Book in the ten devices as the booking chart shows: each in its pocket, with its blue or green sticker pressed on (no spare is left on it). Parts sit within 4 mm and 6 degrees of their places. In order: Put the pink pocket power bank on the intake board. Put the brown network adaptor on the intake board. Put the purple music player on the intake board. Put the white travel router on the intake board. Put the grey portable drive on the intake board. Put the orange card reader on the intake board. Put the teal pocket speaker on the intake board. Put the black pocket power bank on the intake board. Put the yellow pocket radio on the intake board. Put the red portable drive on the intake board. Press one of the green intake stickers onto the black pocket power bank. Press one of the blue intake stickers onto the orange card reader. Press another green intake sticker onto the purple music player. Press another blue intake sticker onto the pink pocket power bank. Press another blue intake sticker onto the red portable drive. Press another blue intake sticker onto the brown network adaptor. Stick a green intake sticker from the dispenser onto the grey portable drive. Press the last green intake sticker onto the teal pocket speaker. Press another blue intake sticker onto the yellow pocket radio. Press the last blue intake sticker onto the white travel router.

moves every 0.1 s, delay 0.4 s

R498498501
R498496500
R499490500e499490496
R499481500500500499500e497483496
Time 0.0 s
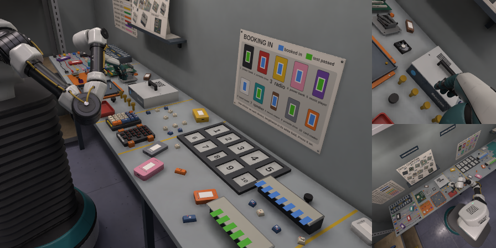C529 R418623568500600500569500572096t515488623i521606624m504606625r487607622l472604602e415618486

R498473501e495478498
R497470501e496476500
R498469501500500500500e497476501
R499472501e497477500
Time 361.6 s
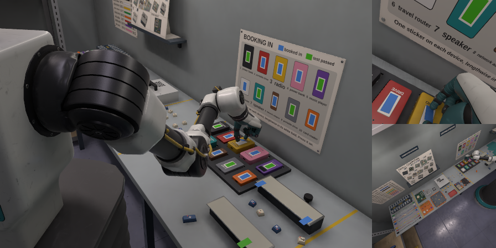C529 R554645486488599511587505548010t515529625i515564626m506543574r490540566l479539559e502600395

hold
hold
R499498498
hold
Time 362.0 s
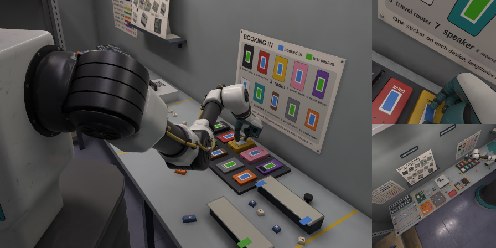C529 R554645485484598509587510548010t515529625i515564626m506543574r490540566l479539559e503599397

hold
hold
hold
hold
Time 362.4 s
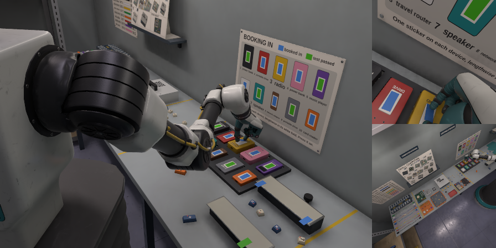C529 R554645485484598509587509548010t515529625i515564626m506543574r490540566l479539559e503599397

hold
hold
hold
hold
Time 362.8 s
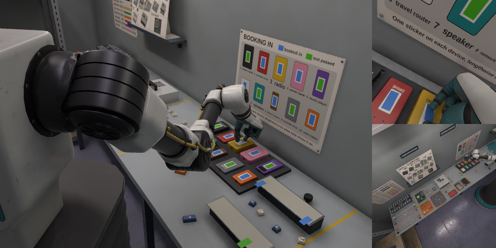C529 R554646485484598509587509548010t515529625i515564626m506543574r490540566l479539559e503599396

hold
hold
hold
R498500499
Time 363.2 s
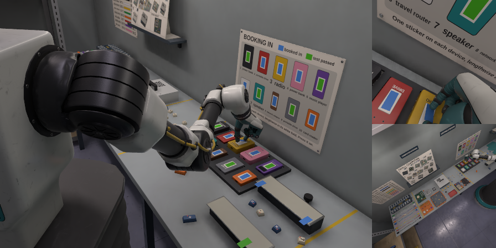C529 R554646485484598509587509548010t515529625i515564626m506543574r490540566l479539559e503599396

R498503499499500501500
R499504499497500505500
R500503499494500509500t500501500
R500504499493500512500
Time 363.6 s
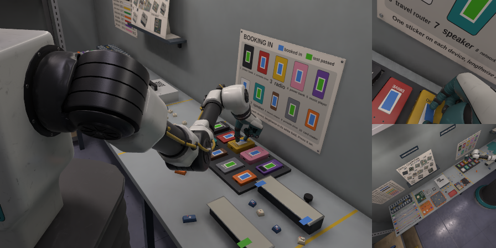C529 R554646485484598509587509548010t515529625i515564626m506543574r490540566l479539559e503599396

R499506499493500513500
R498506499495500509500
hold
R494500496i500503501
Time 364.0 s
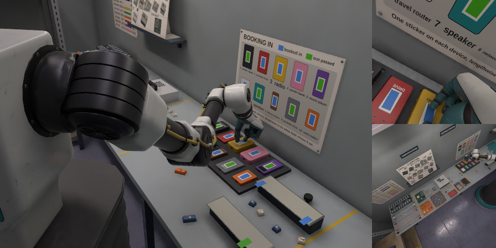C529 R554646485479598506586516548010t515528625i515564625m506543574r490540566l479539559e504596399

R492493495i500504501
R490493494i499504501
R489496494i499502500
R492504495i499500500
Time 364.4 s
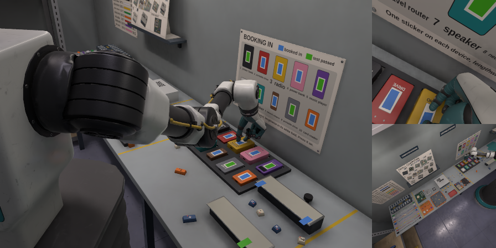C529 R555646486469595501584528546008t515530625i515561625m506543574r490540566l479539559e507588405

R496509497i500499500
R498508498
R497506498499500501500i500501500
R496499498
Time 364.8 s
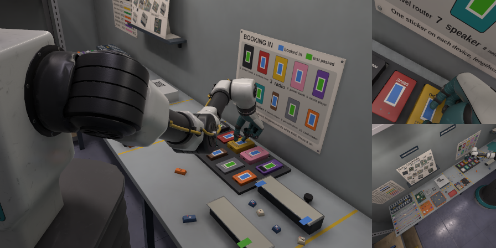C529 R552645484468595500584529546010t515530625i515565626m506543574r490540566l479539559e506592402

R496492498499500500500i500503501
R497486499500499493500i499503501
R499482500502498485500
R498482500502497481500i499500500
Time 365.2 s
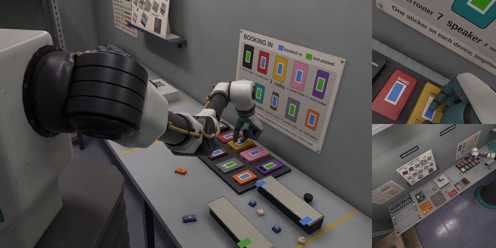C529 R552646484468595501584528546008t515530625i516562625m506543574r490540566l479539559e506592402

R498483501502497480500i500499500
R499484502503497480500
R499487502503497482500
R499490501502498488500
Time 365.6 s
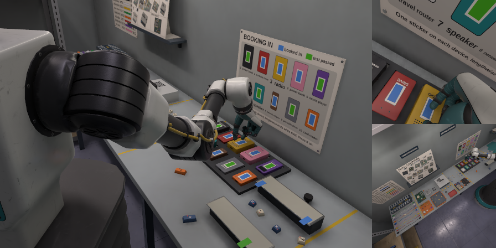C529 R551643484477597500586520548009t515530625i515565626m506543574r490540566l479539559e504595400

hold
hold
hold
Ri500501500
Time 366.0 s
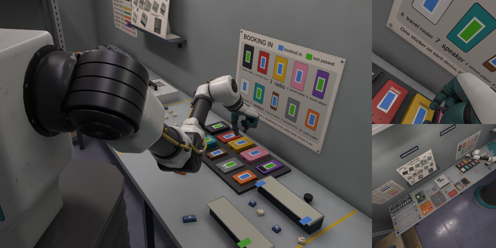C529 R552637485503600504586495551009t515530625i515564626m506543574r490540566l479539559e498601397

Rt500495501i500506501
Rt499483502i499519502
Rt500473501i499530500
Rt500465498i499526499
Rt501474497i501522497
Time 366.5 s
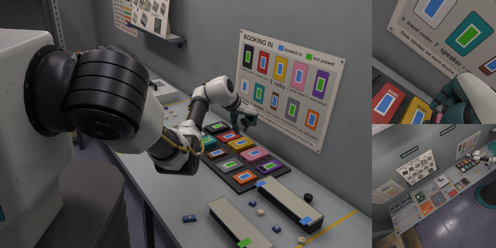C529 R552636485507600505585491552009t515530625i515564626m506543574r490540566l479539559e497602396

Ri501513497
Rt500494498
Ri500504499
hold
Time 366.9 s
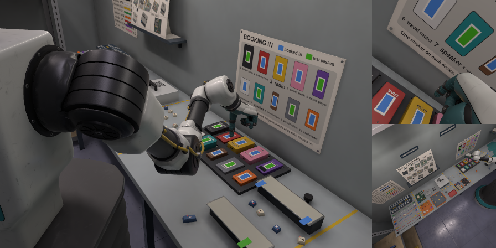C529 R552636485507600505585491552057t515498626i514595626m506543574r490540566l479539559e497602396

hold
R499498483500500497500t500510502i500495502
R499498466501500494500t500516500i500484500
R499499450502499491500t500516498
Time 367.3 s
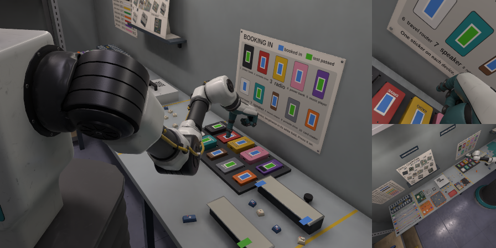C529 R552636485507600505585491552071t515488623i515605624m506543574r490540566l479539559e497602396

R499498443503499490500t500512493i500488495
R499499439503499490500t500512486i501487483
R500499440503500490500t501510485i501488484
R499499440503500490500t501510489i501491489
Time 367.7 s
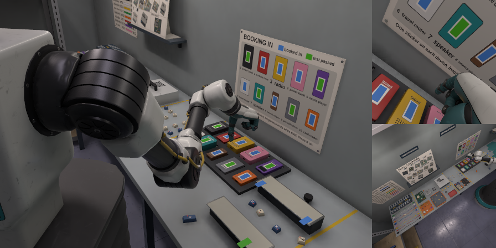C529 R553636477512599505584486552054t515500624i515594625m506543574r490540566l479539559e497607390

R499499441503500490500t500502497i500501500m500500499
R499499440502499489500t500504498i501497499m500500497r500500498l500500498
R500500441502499490500t500502499i500498499m500500499r500500499l499500500
R499500449502499491500t500503499i500496498m500500499r500500498l500500499
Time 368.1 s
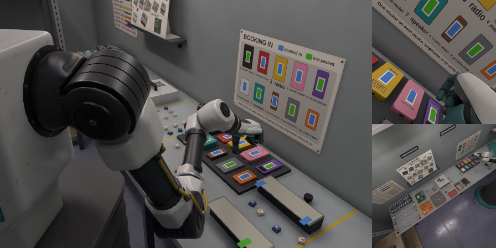C529 R554636453526596510581472552030t516515609i516577609m506543574r490540566l479539559e499618365

R499500460502500493500t500502499i500498499m500500498r500501498l500501498
R499499477t500501500m500500501r500500501l501500501
Rt500501500i500498500m500500499r500501500l501500500
Rt500500501i500501501m500500503r500500502l500500502
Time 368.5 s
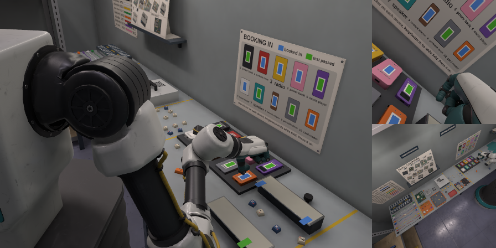C529 R555636430539591514576459551025t516519606i516574608m506543573r490540565l478539559e503619336

Rl500500501
Rt500499500
hold
R499501500
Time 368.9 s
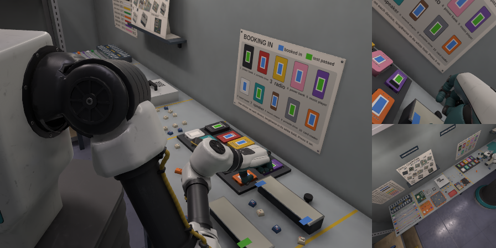C529 R555636421543589516574455551022t516521606i517572607m506543572r490541564l479539558e507615322

R501509501
R502518502
R503522503
R503521503
R503518503
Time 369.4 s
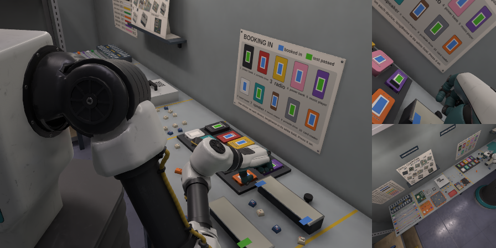C529 R555636422543589516574455550023t516520606i517574608m506543574r490540566l479539559e507615322

R503516503
R506510504
R509505505
R507500505
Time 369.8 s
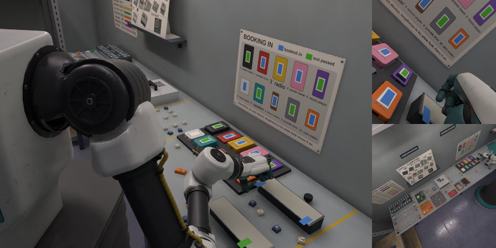C529 R556644422543589516574455551023t516520606i517574608m506543574r490540566l479539559e505616323

R503496503
R499492501
R499488500
R500485501
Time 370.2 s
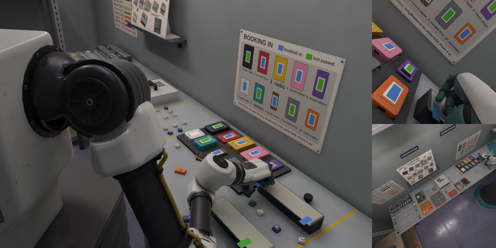C529 R559649424543589516574455551023t516520606i517574608m506543574r490540566l479539559e505616325

R501480502
R504471504
R506462505
R507458505
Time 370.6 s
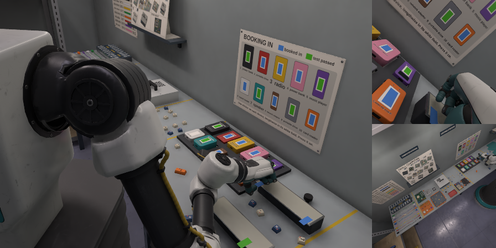C529 R560647424543589516574455550024t516520606i517574608m506543574r490540566l479539559e506616325

R505462504
R502476503
hold
R499497500500500499500
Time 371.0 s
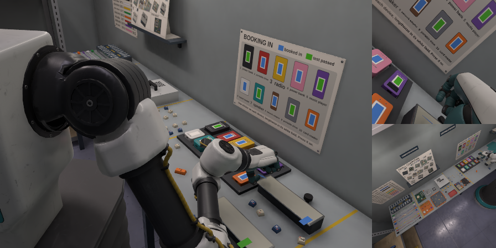C529 R562637426543589516574455550024t516520606i517574608m506543574r490540566l479539559e512614326

hold
hold
hold
Rt500500501i499501502
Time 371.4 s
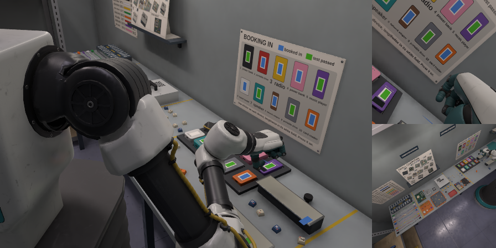C529 R563627427543589516574455551024t516520606i517574608m506543574r490540566l479539559e518610328

Rt501496508i498507510
Rt502486516i498521516
Rt498476516i499529512
Rt498475508i501520505
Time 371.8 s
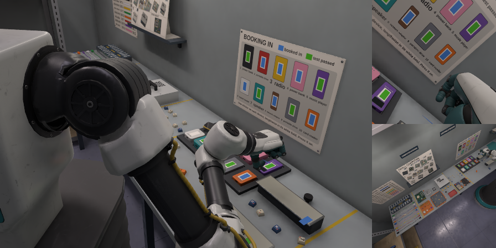C529 R563627426544588516573455551024t516520606i517574608m506543574r490540566l479539559e518610327

Rt500481501i501507501
Rt500491499i501501500
Ri500502499
hold
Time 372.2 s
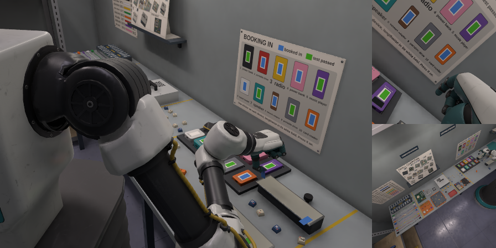C529 R563627426544588516573455551056t516501624i514601624m506543574r490540566l479539559e518610327

Rt499499500
Ri500501500
hold
hold
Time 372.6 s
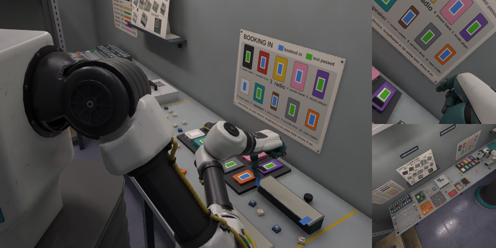C529 R563627426544588516573455551070t516488623i515604624m506543574r490540566l479539559e518610327

hold
R492499514501500500500t500508502i500490502
R484500529503499499500t500514502i500482502
R476501543505499499500t500514501i500484501
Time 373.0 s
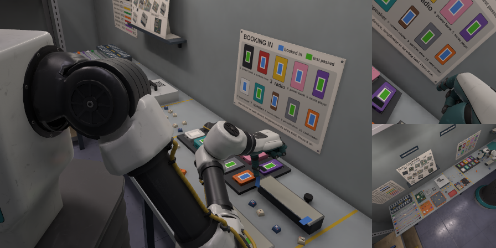C529 R563627426544588516573455551072t515487623i515606623m506543574r490540566l479539559e518610327

R473502549505499498500t500510500i500489500
R472502552506499498500i500489500
R472502553506499499500t500503498i500488500
R472501552506499499500t500509500i500488500
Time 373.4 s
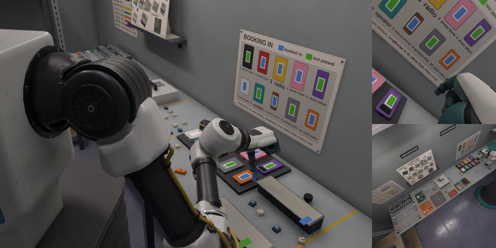C529 R560627433544588518573453550056t515496625i515592626m506543574r490540566l479539559e512615333

R472501551506498499500t500511500i500488500
R472502551506498498500t500511500i500488500
R472502550507499498500t500510500i500494500
R472501551507499499500t500510500i500495500
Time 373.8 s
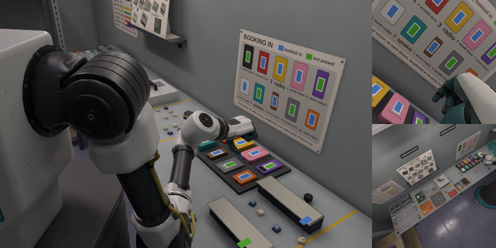C529 R548628454546585525572448547040t515505624i515578626m506543574r490540566l479539559e492622353

R472501551506499499500t500510500
R472501551506499499500t500501499i500497499
R472502551506498499500t500503499i500495499m500500498r500500499l500500499
R473504549506498499500t500501500i500499500m500500499r500500501l501500500
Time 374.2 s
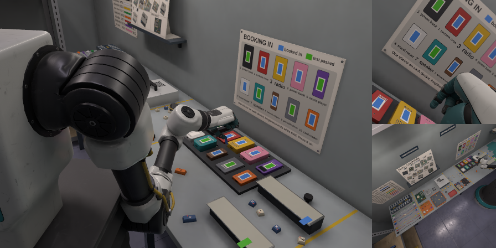C529 R537630475547582533570443543021t515519625i515566626m506543574r490540566l479539559e481620370

R475508545506499499500t500505499i500497499m500500498r500500499l500500499
R481517532505499499500m500500498r500500497l500500498
R489524517t500504500i500502500m500500501r500500501l500500501
R494520504t500501500i500500501m500500501r500500501l500500501
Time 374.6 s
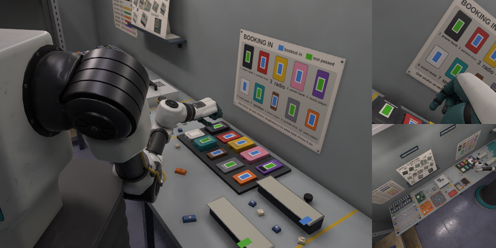C529 R526631496548578540568438540013t515524624i515562625m506543573r490540565l479539559e475613386

R494509498t500501500i500499500m500500499r500500499l500500499
R490503494t500501500m500500497
R487503492t500500501i500503500m500500501r500500501l500500501
R487503491499500502500
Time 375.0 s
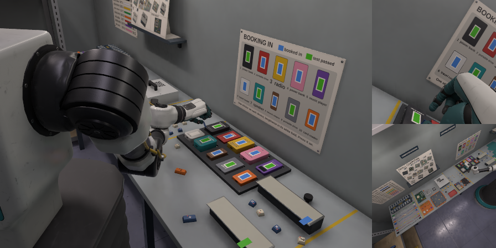C529 R520638508549576544567436537009t515529624i516561625m506543573r490540565l479539559e475604398

R489502492497500505500
R492502494494500511500
R494502496492500516500i499501500
R496502498490500518500
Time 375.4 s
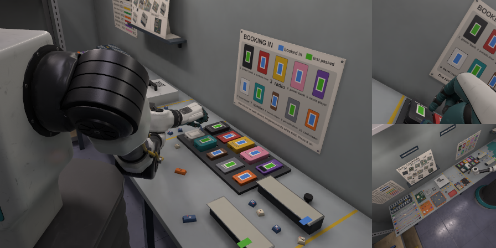C529 R516641506548576544567436537008t515529624i516561625m507543572r490540565l478539558e474605397

R497502499490500519500
R498503499489500519500
R499503499489500519500
R500503499489500519500
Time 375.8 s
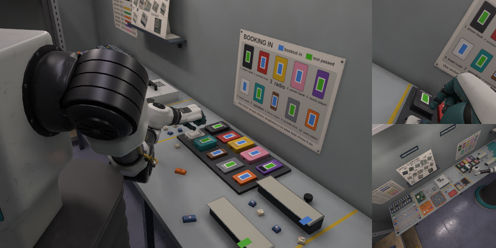C529 R513643503535586537576451542010t515529624i515564625m507544574r490540566l478539560e470606395

R500503500490501519500
R500503500490501519500
R500502499490500518500
R500500499494500512500
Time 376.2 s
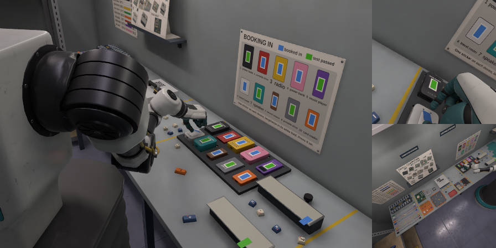C529 R512645503511597523585479548010t515529624i515564625m507544574r490540566l478539560e471603400

hold
hold
hold
hold
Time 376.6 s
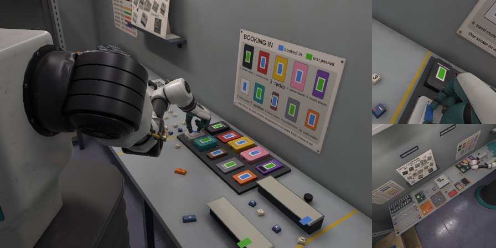C529 R511647502486599510587507548010t515529624i515564625m507544574r490540566l478539560e476596406

hold
hold
hold
hold
